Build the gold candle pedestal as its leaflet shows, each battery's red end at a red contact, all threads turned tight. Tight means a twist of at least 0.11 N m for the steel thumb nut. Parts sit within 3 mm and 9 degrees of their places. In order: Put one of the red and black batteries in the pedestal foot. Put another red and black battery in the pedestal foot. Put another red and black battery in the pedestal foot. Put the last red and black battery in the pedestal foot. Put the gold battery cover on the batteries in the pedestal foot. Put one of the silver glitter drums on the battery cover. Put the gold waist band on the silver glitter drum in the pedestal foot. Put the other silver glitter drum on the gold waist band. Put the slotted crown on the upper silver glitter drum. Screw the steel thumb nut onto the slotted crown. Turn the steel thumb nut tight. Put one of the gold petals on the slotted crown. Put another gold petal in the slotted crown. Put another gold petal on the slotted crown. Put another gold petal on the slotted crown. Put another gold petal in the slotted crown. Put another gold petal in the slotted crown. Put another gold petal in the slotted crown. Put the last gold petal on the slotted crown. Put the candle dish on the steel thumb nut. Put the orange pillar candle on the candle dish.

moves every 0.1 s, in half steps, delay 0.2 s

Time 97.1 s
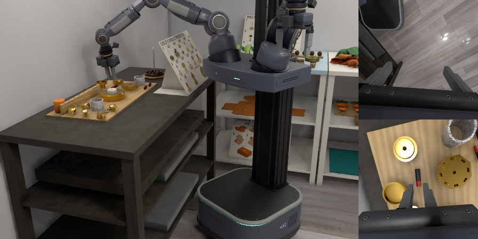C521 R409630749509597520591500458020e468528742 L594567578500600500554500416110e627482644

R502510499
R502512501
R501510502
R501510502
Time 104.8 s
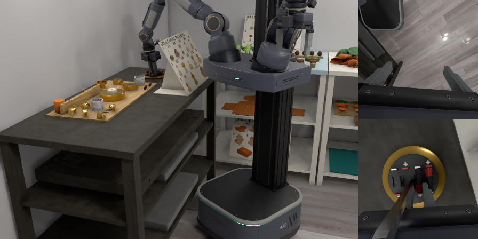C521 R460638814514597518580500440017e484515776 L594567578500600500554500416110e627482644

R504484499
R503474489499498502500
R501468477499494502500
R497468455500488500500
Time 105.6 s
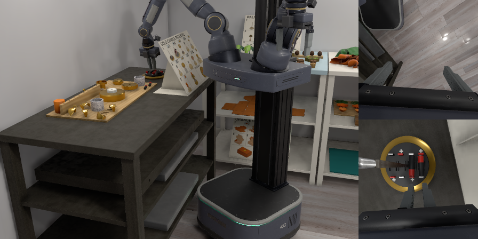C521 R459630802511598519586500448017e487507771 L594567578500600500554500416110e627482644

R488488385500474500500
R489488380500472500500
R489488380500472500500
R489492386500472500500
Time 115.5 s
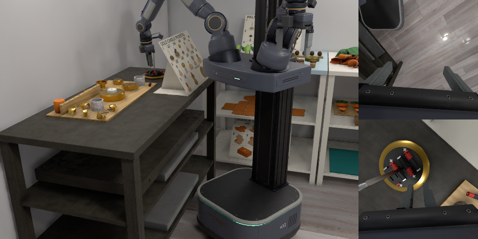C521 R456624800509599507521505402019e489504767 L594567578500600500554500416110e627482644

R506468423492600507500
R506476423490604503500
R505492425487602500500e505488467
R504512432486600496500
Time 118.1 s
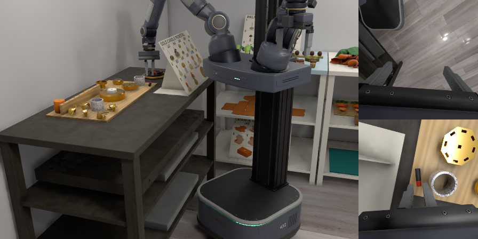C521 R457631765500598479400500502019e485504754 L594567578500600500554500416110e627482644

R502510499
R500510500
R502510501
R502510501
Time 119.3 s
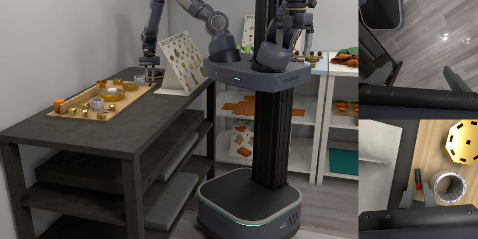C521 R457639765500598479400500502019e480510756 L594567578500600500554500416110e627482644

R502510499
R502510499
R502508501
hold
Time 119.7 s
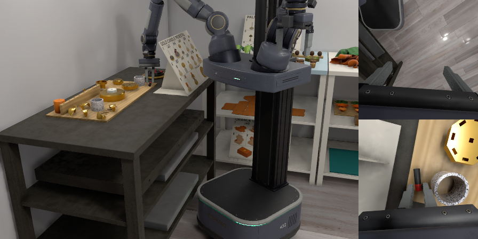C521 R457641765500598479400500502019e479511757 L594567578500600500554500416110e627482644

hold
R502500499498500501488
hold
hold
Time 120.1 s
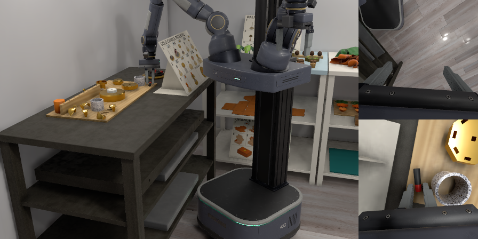C521 R457642765500598479400500502019e479512757 L594567578500600500554500416110e627482644

hold
hold
hold
R502498501500500500495
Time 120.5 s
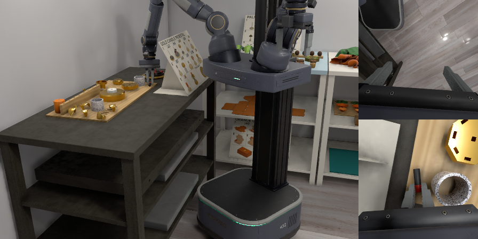C521 R457642765500598478400500502013e479512758 L594567578500600500554500416110e627482644

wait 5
R502490499
R502480501500498500500
R502464508500490500500
R501446516500480500500
R498426528500462500500
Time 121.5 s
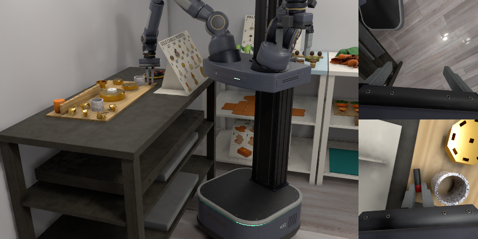C521 R457640765500598478400500501013e479511757 L594567578500600500554500416110e627482644

R497416539500446500500
R494414556500430500500
R487426569499420498500
R475444583499412498500
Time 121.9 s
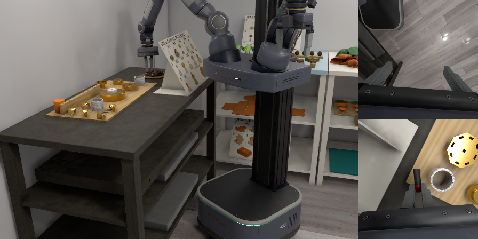C521 R456624771506598479404500470013e486503756 L594567578500600500554500416110e627482644

R463468591500412500500
R453490600500410500500
R446506604500412500500
R442514605500412500500
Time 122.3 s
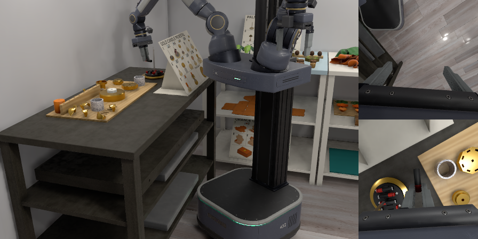C521 R450614789518597487440500420013e487503761 L594567578500600500554500416110e627482644

R443518603501412502500
R457524594501410502500
R478532580501412502500
R510540555501414502500
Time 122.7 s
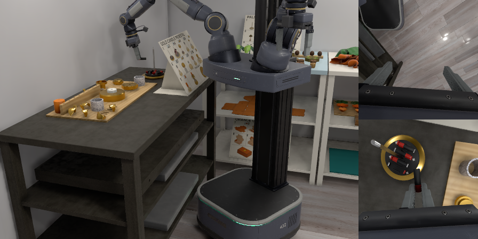C521 R438618810523597500500499400013e479517769 L594567578500600500554500416110e627482644

R537548533501414502500
R556550512501422502500
R561546500501436502500
R549536496501454502500
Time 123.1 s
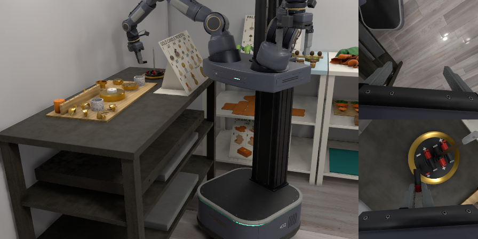C521 R441627821519597513558499419013e478522775 L594567578500600500554500416110e627482644

R533522498500470500500
R518510499500484500500
hold
hold
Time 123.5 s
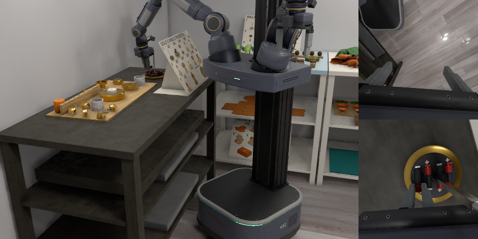C521 R450634821514597518580500440013e482518776 L594567578500600500554500416110e627482644

hold
R502500499
R500504500
R500508500
R501510502
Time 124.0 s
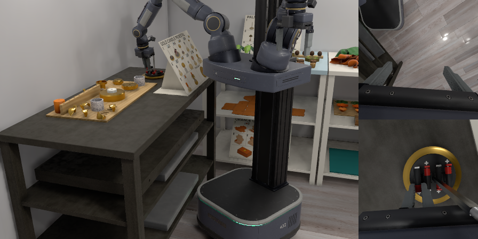C521 R450634821513597518581500441013e482518777 L594567578500600500554500416110e627482644

R501512502
R500514500
R502512499
R502508499
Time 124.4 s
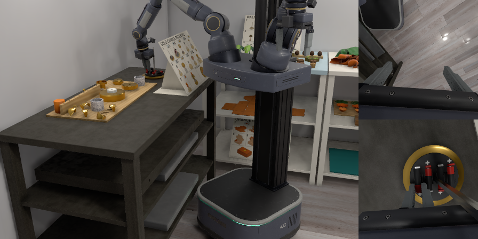C521 R450637821513597518581500441013e481519777 L594567578500600500554500416110e627482644

hold
hold
R502498499
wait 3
R502500499500500500510
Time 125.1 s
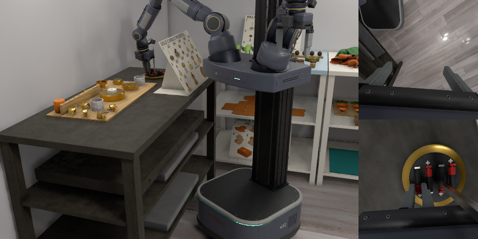C521 R450638821513597518581500441013e480521777 L594567578500600500554500416110e627482644

R500500500500500500504
R500502500
hold
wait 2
R501494502
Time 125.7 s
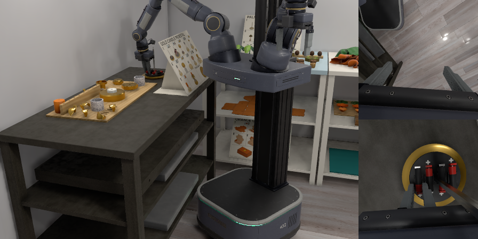C521 R450639821513597518581500441017e480521777 L594567578500600500554500416110e627482644

R500482500
R500472500
R502468501
R504472501
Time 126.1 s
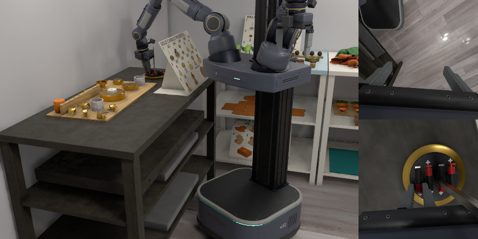C521 R450636821513597518581500441017e481519777 L594567578500600500554500416110e627482644

R502484499
hold
hold
hold
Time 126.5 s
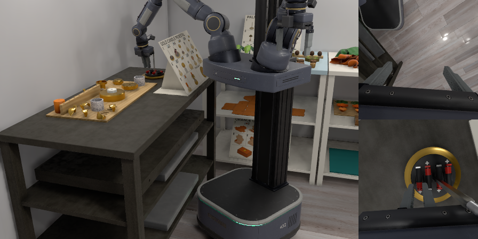C521 R450632821513597518581500441017e482517776 L594567578500600500554500416110e627482644

R499494490
R494490475502498499500
R487486450
R480482427504496499500
R471480404504494499500
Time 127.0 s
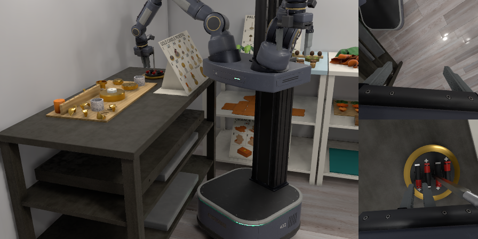C521 R449632819513597519581500441017e482516775 L594567578500600500554500416110e627482644

R466480387505492496540
R465482377505492496540
R464482375506492498540
R465482377505492496540
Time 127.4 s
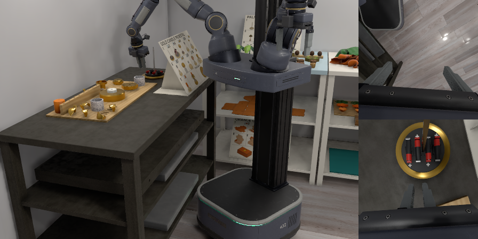C521 R443628800514597522583501445017e481512764 L594567578500600500554500416110e627482644

R462480376505492496534
R462480376503494497500
R465482377504494499500
R466482379506492498500
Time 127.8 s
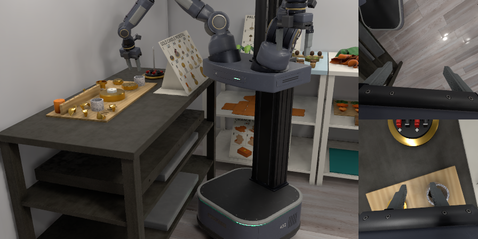C521 R435624774515595527586501450056e479510749 L594567578500600500554500416110e627482644

R462482376505492496500
R462482374505492496500
R464484379505494496500
R464486375503492497500
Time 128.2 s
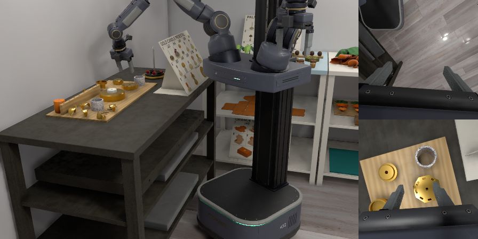C521 R427621748515594531589501454061e477513735 L594567578500600500554500416110e627482644

R465492385503492497500
R468500393503494497500
R474510414504496499500
R483514436502496499500
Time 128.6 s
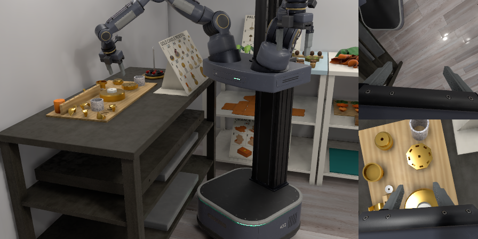C521 R419618722515592535591500459061e474522721 L594567578500600500554500416110e627482644

R491514463502496499500
R495508483
hold
hold
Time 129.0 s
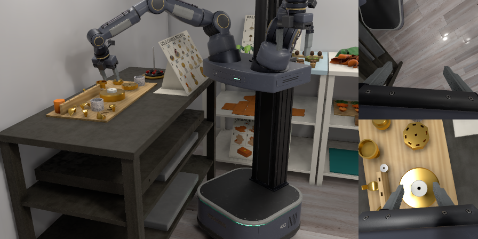C521 R415621707516591538592500462061e472534712 L594567578500600500554500416110e627482644

hold
R501512502
R501526502
R501542502
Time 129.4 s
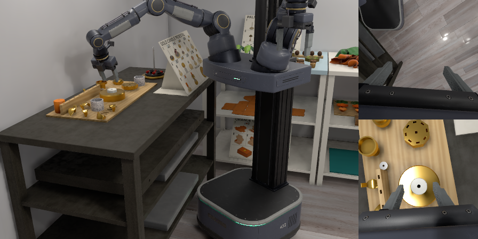C521 R415621707515591538593500462061e472534712 L594567578500600500554500416110e627482644

R500550500
R500548500
R501534502
R501516502
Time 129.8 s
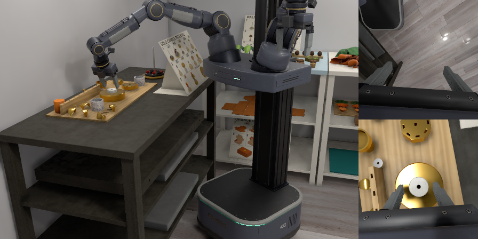C521 R414632707516591538592500462061e470541711 L594567578500600500554500416110e627482644

hold
hold
R502498501500500500474
hold
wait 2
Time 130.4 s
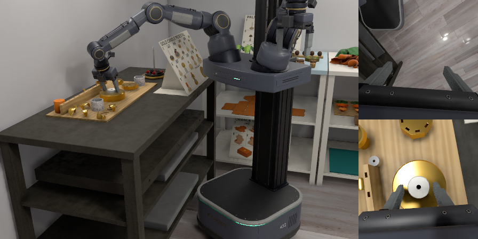C521 R414634707515591538592500462061e469543711 L594567578500600500554500416110e627482644

hold
hold
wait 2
R501490502
R503480503
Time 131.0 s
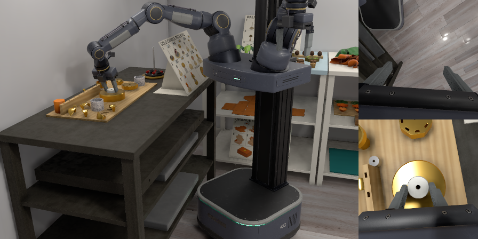C521 R414634707516591538592500462046e469543711 L594567578500600500554500416110e627482644

R507466515
R513456529500502500500
R521446550500504500500
R532442570500506500500
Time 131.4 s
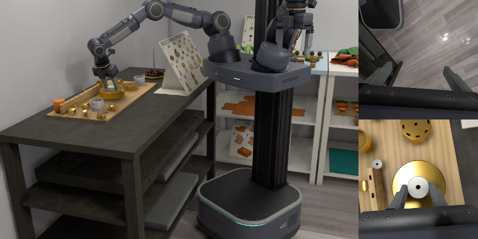C521 R415628710515591538592500462046e470536713 L594567578500600500554500416110e627482644

R538442591500506500500
R544444604499506498500e528420550
R545446608499506498500
R546446610500506500500
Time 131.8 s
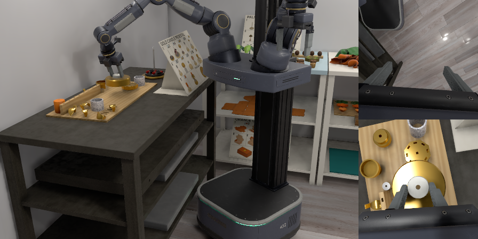C521 R421618724517591537591500458046e474523720 L594567578500600500554500416110e627482644

R545448608502508499500
R546446610502508499500
R544448606499506498500
R546446610500506500500
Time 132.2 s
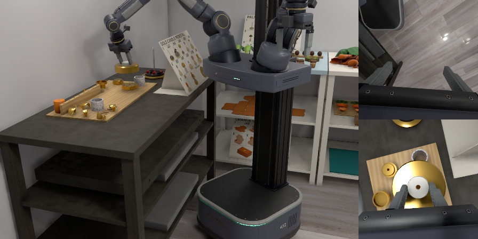C521 R431607747519591536589500454046e481508732 L594567578500600500554500416110e627482644

R546446610502508499500
R544448606502508499500
R545448608502506499500
R546448610500506500500
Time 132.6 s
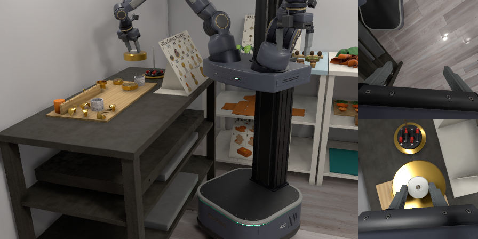C521 R440596769521591535586500450046e490498744 L594567578500600500554500416110e627482644

R545450608500506500500
R547454609500508500500
R546472605500508500500
R544492604502506499500
